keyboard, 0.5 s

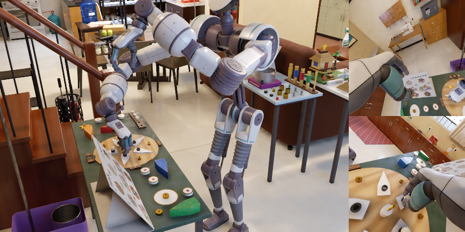R -298 964 1607, -1 100 1, 66 2 -75, 10, tips 22 42 153, 30 71 154, 6 73 155. L -226 449 1441, 0 100 1, 77 -1 64, 50, tips 22 -23 153, 30 -93 155, 6 -93 154. Camera 1819, -1 43 90, 100 3 0

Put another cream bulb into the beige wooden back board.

R> d2 r1 s3 e36 l1 x10
